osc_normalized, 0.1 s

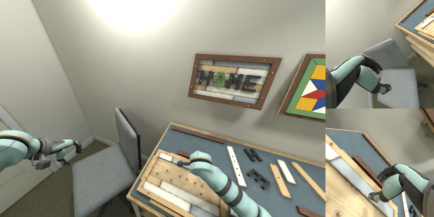R 465 -171 69, 6 -4 -100, 91 -40 8, 42, tips 13 13 105, 18 67 106, 3 67 106. L 410 369 206, 0 0 -100, -98 17 0, 42, tips 13 -12 105, 18 -67 105, 4 -67 105. Base. Head 0 27. Camera 135 1 621, 84 0 -54, 0 -100 0

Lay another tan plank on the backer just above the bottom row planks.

[-0.002, -0.002, 0.009, 0.009, 0.021, 0.001, -0.05, 0.000, 0.000, 0.000, 0.000, 0.000, 0.000, 0.000, 0.000, 0.000, 0.000, 0.000, 0.000, 0.000, 0.000, 0.000, -0.05, 0.000, 0.000, 0.000, 0.000, 0.000, 0.000, 0.000, 0.000, 0.000, 0.000, 0.000, 0.000, 0.000, 0.000]
